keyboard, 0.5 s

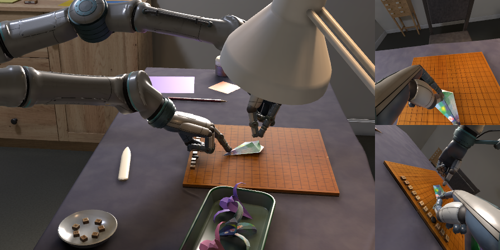R 32 506 924, 22 97 -5, 96 -21 20, 0, tips 33 78 94, 29 111 116, 5 29 74, -8 26 69, -19 29 64. L 158 464 980, -22 87 -44, -90 -36 -25, 0, tips 16 -42 123, 17 -53 120, 6 -36 83, -8 -30 71, -17 -31 63. Camera 1255, 0 42 91, 100 0 0

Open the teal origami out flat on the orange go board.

L> d5 w2 i1 l4 z3 thumb -1 17 2 index -3 -13 3 middle 0 -1 6 ring -1 -2 6 little -1 -1 7
